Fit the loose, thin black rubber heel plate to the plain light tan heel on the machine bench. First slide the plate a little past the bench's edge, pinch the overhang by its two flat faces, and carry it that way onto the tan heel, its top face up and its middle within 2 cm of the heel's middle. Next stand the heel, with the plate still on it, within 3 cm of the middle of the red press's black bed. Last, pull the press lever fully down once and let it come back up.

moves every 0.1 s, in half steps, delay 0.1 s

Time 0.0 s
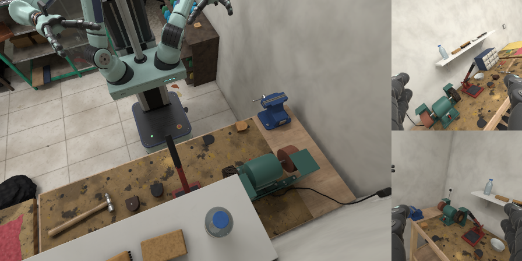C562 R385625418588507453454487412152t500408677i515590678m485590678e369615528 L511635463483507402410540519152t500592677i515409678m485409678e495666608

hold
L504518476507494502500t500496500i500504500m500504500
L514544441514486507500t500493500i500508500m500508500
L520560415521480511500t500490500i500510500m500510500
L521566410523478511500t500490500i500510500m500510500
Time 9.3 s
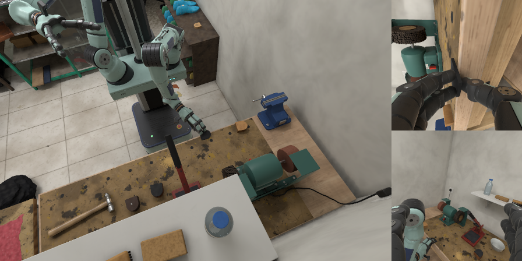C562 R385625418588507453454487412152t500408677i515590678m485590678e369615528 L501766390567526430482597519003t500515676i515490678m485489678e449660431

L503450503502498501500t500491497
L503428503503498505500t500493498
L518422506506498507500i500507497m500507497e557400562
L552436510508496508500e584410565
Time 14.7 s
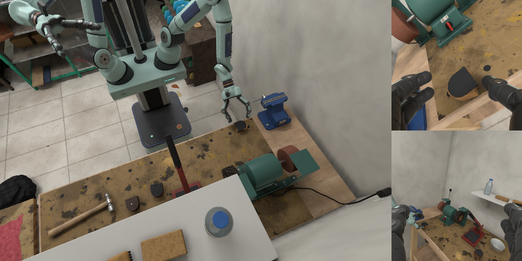C562 R385625418588507453454487412152t500408677i515590678m485590678e368615528 L554748403529558424409542497086t500555677i515447679m485447679e520628493

L517516494482496535500
L515516494484496535500t500502500
L509510496489500521500i500499500m500499500
hold
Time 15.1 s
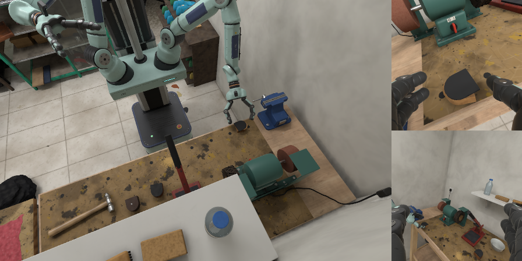C562 R385625418588507453454487412152t500408677i515590678m485590678e368615528 L557752402518554418402518491099t500562676i515440678m485440678e530635498

L500500498
L500500500500500500500
L500502498500498500500t500498500i500502500m500502500
L498514492500488500500t500495500i500505500m500505500e492502469
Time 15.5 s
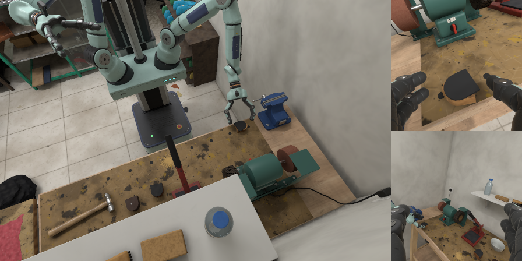C562 R385625418588507453454487412152t500408677i515590678m485590678e369615528 L558752401517554417402517491100t500562677i515439678m485440678e532637499

L498526484500478500500i500505500m500505500e485506442
L497534480500472500500i500505500m500505500e482512426
L499538480500468500500t500498500i500504500m500504500e481518422
L499530486502474500500e483516440
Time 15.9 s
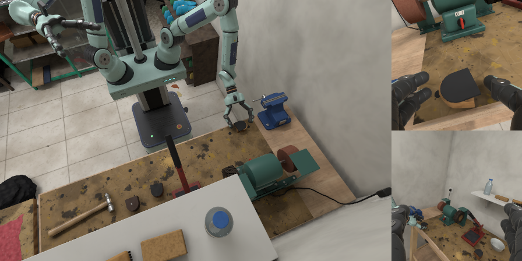C562 R385625418588507453454487412152t500408677i515590678m485590678e369615528 L558757398529553421404516476090t500557677i515445678m485445678e530638489

Lt500498500e490508469
L500502500t500500499i500502500m500502500
Lt500495500i500506500m500506500
Lt500498500i500497500m500502500
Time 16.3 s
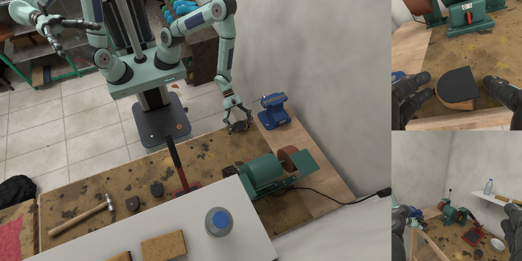C562 R385625418588507453454487412152t500408677i515590678m485590678e369615528 L558760397536554424407516468085t500556676i515447678m485448678e528640482

Lt500485500i500495500m500511500
Lt500487501m500508501
Lt500488501m500508501
Lt500489501m500507502
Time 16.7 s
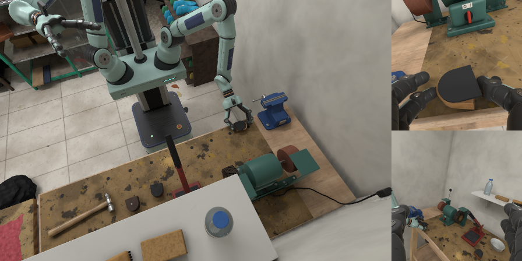C562 R385625418588507453454487412152t500408677i515590678m485590678e369615528 L558760397536554424407516468069t500542677i515444678m485457678e528640482

Lt500488500m500507501
Lt500487500m500508501
Lt500486499m500510500
Lt500484498
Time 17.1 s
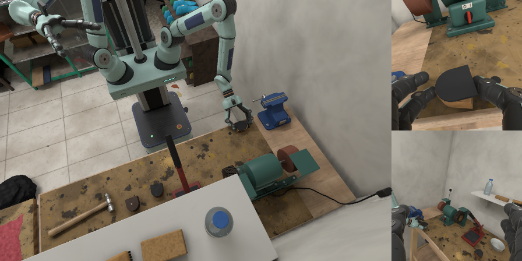C562 R385625418588507453454487412152t500408677i515590678m485590678e369615528 L558760397536554424407517468063t500535679i515444678m485455681e528640482

Lt500486497m500514499
Lt500488497
Lm500517498
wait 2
L496486509
